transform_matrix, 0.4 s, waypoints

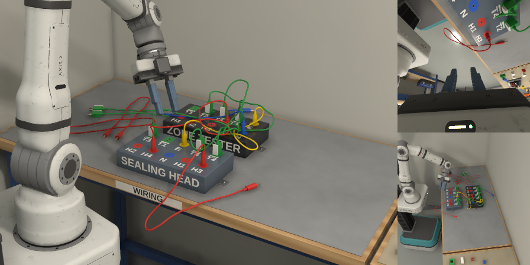R 391 -2 212, -15 -52 -84, 96 -28 0, 29. Base. Camera -534 -1001 805, 65 63 -43, 70 -71 2
matrix: 0.237 0.959 -0.153 0.391 0.803 -0.282 -0.524 -0.002 -0.546 0.001 -0.837 0.212; gripper: 0.029
base: 0.000 0.000 0.000

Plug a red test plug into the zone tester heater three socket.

matrix: 0.551 0.833 0.042 0.423 0.811 -0.523 -0.262 -0.037 -0.196 0.179 -0.964 0.198
